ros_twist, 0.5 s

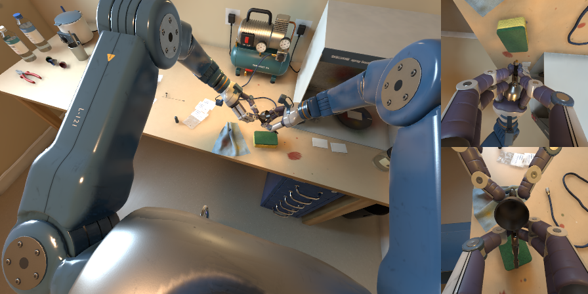R 607 0 114, 6 67 -74, 100 -6 3, 1, tips 0 -9 145, 12 9 145, -12 9 145. L 608 50 145, -3 -79 -61, 100 -2 -4, 16, tips 0 17 145, 12 -16 147, -12 -17 147. Camera 143 22 676, 48 16 -86, 32 -95 -1

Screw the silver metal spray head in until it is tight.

right_twist: {linear: {x: 0.000, y: 0.000, z: 0.000}, angular: {x: 0.00, y: 0.00, z: 0.00}}
right_gripper: {position: 0.000}
right_thumb: {thumb_x: 0.000, thumb_y: 0.000, thumb_z: 0.000}
right_index: {index_x: 0.000, index_y: 0.000, index_z: 0.000}
right_middle: {middle_x: 0.000, middle_y: 0.000, middle_z: 0.000}
left_twist: {linear: {x: 0.002, y: 0.000, z: 0.001}, angular: {x: 0.00, y: 0.00, z: 0.00}}
left_gripper: {position: 0.014}
left_thumb: {thumb_x: 0.000, thumb_y: -0.003, thumb_z: 0.000}
left_index: {index_x: 0.000, index_y: 0.003, index_z: 0.002}
left_middle: {middle_x: 0.000, middle_y: 0.005, middle_z: 0.000}
